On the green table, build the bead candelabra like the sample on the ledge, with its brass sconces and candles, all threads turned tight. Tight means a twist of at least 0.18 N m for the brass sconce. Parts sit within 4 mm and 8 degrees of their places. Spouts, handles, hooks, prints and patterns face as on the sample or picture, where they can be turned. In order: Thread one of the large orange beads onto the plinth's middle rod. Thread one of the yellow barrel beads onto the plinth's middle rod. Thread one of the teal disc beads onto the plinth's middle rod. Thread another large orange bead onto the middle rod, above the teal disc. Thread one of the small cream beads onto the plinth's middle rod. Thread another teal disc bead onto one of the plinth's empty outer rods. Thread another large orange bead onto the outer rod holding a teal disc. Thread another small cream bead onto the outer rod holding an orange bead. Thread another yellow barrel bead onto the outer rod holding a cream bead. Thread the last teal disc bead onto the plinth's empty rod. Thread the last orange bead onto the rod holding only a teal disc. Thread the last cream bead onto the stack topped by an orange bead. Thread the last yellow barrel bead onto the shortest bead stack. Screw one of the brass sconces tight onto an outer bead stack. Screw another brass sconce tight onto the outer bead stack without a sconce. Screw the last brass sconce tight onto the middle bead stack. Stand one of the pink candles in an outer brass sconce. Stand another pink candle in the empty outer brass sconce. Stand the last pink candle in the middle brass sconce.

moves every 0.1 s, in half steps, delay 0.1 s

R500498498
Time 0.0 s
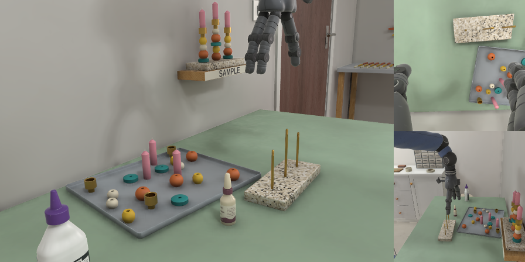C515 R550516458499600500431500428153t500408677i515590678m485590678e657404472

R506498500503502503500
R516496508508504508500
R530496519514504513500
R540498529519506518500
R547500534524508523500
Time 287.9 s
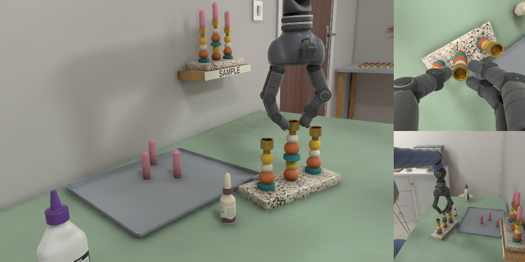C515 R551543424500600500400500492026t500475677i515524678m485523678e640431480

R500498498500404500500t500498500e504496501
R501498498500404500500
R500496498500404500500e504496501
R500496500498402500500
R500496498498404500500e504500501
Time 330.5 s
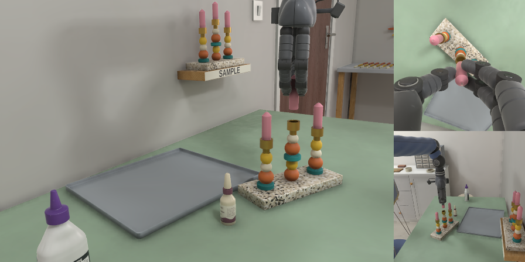C515 R551525425500600500464500407007t500484677i515512678m485515678e645419475

R503524495500498498500
R501526498
R501520498
R503514497
R501510498500500502500
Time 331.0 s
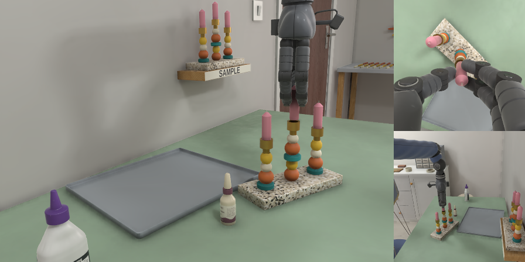C515 R552531425501600500464500407007t500484677i515512678m485515678e643421476

R500506498
R500504498
Rm500497499
hold
hold
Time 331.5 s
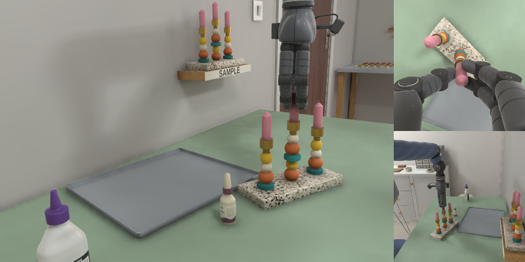C515 R552533425500600500464500407007t500484676i515512678m485514677e643423477

R501502498t500511495i500492497m500493498
R501504498t500519491i500486494m500487495
R501506498t500522489i500483492m500484493
R500508498
R501512498
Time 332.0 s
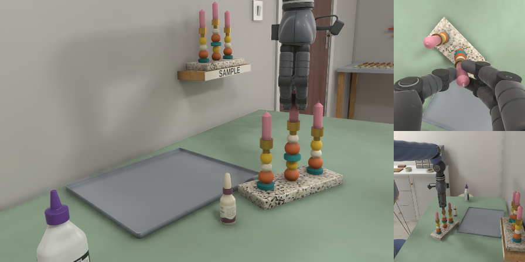C515 R552533425500600500464500407003t500487675i515511678m485513677e643423477

R501514498m500484494
R501516498
R501520498
R501520498
R501518498e496506501
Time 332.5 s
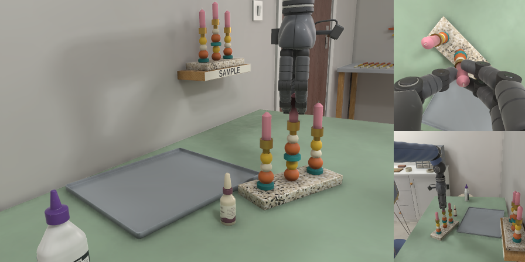C515 R552536425500600500464500407003t500487675i515511677m485513677e642425478

hold
hold
R501512498
R502514500
hold
R502516500
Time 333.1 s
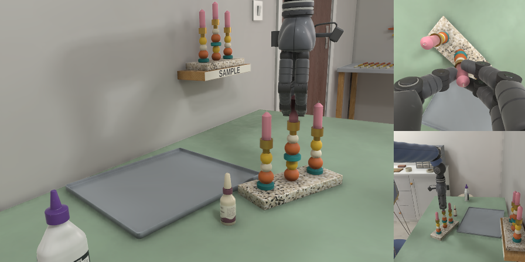C515 R552537425500600500464500407003t500487675i515511677m485513677e642424478

hold
hold
R502510500t500519491m500486494
R502504500t500507496i500495497m500496497
R501502498t500484501i500517501m500517501
R501498498t500475502i500524501m500525501
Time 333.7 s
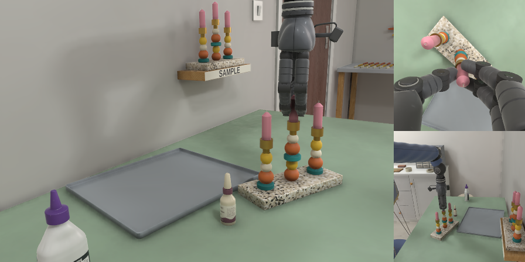C515 R552537425500600499464499407004t500487675i515512677m485514677e643425478

R501498498t500466502i500534501m500526502
R503492495t500476501m500524500
R503468495t500487500i500514500m500513500
R503440495500502500500t500496500m500507500e518478491
R508418490500506500500e526468487
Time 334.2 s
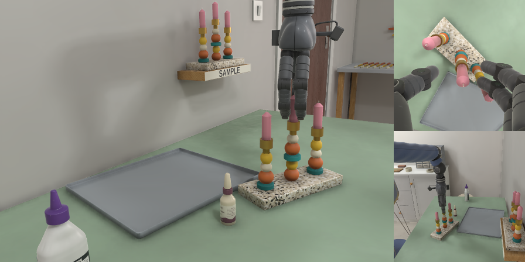C515 R552533425500600500464500407070t500453676i515546678m485545678e645422477

R515406484502508500500e527466485
R519408479500512500500e527468485
R521416476500514498500e527468485
R521442478500512498500e521474486
R518470481500510498500e516480490
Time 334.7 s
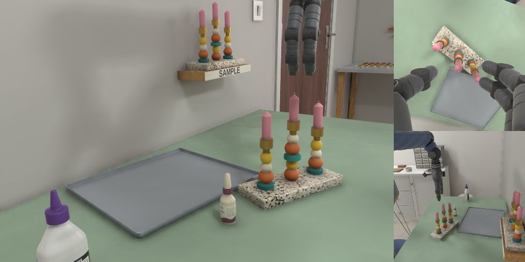C515 R556512421499600500456500410071t500453676i515546678m485546678e651414473

R512490489e509490494
R505496495e504500499
hold
hold
hold
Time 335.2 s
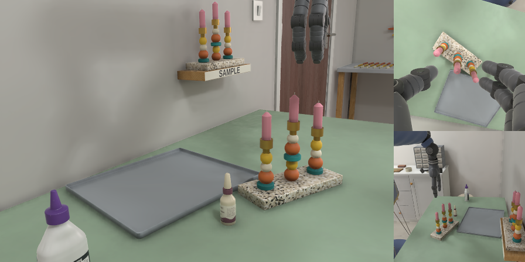C515 R558508419500600500452500412071t500453676i515546678m485546678e653410471

hold
hold
hold
hold
hold
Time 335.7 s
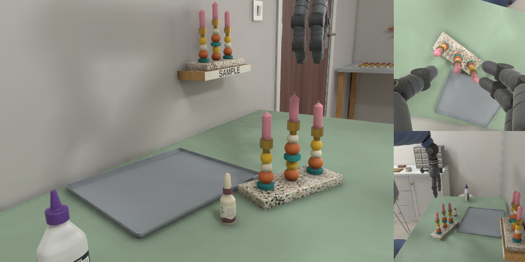C515 R558508419500600500452500412071t500453676i515546678m485546678e653410471

hold
hold
hold
hold
hold
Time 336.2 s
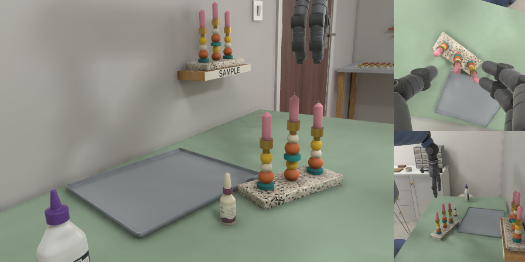C515 R558508419500600500452500412071t500453676i515546678m485546678e653410471

done
